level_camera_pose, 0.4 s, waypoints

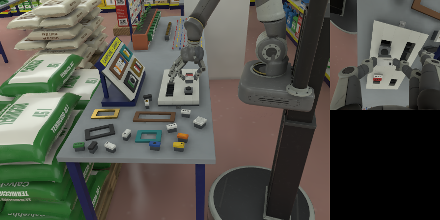R 82 651 1295, -11 99 9, -99 -10 -9, 38, tips 0 -32 176, 30 97 176, 0 30 178, -30 96 176. Base. Camera 773, -4 55 84, 100 7 0
R521663574489599509401490491038t500500500i500500500m500500500r500500500 B500500500

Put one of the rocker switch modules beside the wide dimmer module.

R520673584491599512401490508024t500516495m500477492
